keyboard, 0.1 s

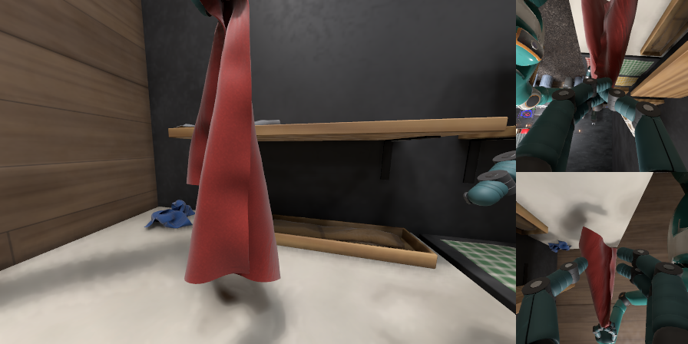R 204 40 126, -79 57 21, -26 0 -97, 37, tips 0 -27 145, 12 27 146, -12 26 146. L -51 -160 200, 65 74 -16, 24 0 97, 0, tips 0 4 144, 12 4 143, -12 -3 146. Base. Head 15 8. Camera 272, 0 14 99, 100 0 0

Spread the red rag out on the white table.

-
